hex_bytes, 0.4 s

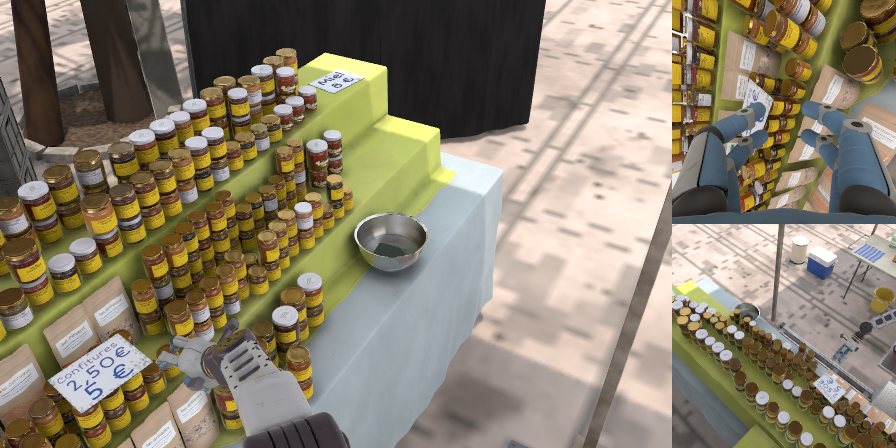R -324 962 839, -59 62 51, 68 72 -9, 39, tips 18 -28 147, 18 28 147, -18 28 146, -18 -28 147. Base. Camera 1313, -2 60 80, 100 3 0

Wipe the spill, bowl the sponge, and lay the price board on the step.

800800800800800800AF58008008008008008008008008008008008005E77F3800
